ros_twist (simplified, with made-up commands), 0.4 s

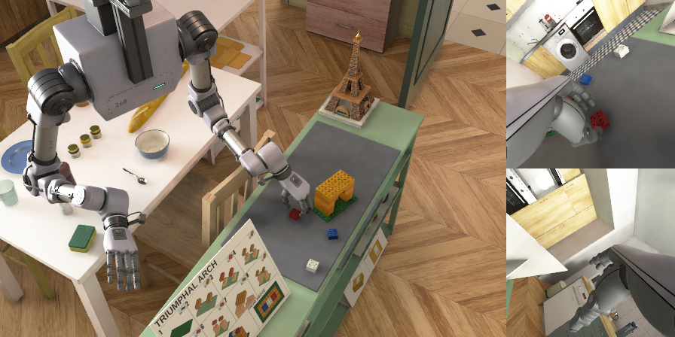R 454 -291 1104, 54 -45 -71, 79 -1 61, 96, tips 15 -12 123, 26 105 124, 5 106 125, -16 106 122, -40 102 103. L 368 347 838, 0 0 -100, -93 -36 0, 41, tips 15 -20 124, 23 -76 125, 5 -77 124, -11 -40 65, -27 -37 59. Base. Camera 1311 -481 2356, -57 40 -72, 59 80 -3

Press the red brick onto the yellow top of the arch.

right_twist: {linear: {x: 0.000, y: 0.000, z: 0.000}, angular: {x: 0.00, y: 0.00, z: 0.00}}
right_gripper: {position: 0.096}
right_thumb: {thumb_x: 0.000, thumb_y: 0.000, thumb_z: 0.000}
right_index: {index_x: 0.000, index_y: 0.000, index_z: 0.000}
right_middle: {middle_x: 0.000, middle_y: 0.000, middle_z: 0.000}
right_ring: {ring_x: 0.000, ring_y: 0.000, ring_z: 0.000}
right_little: {little_x: 0.000, little_y: 0.000, little_z: 0.000}
left_twist: {linear: {x: -0.001, y: -0.001, z: -0.004}, angular: {x: 0.00, y: 0.00, z: 0.00}}
left_gripper: {position: 0.048}
left_thumb: {thumb_x: 0.001, thumb_y: 0.010, thumb_z: 0.001}
left_index: {index_x: 0.000, index_y: -0.008, index_z: 0.000}
left_middle: {middle_x: 0.000, middle_y: -0.004, middle_z: 0.002}
left_ring: {ring_x: 0.000, ring_y: 0.000, ring_z: 0.000}
left_little: {little_x: 0.000, little_y: 0.000, little_z: 0.000}
cmd_vel: {linear: {x: 0.000, y: 0.000}, angular: {z: 0.000}}
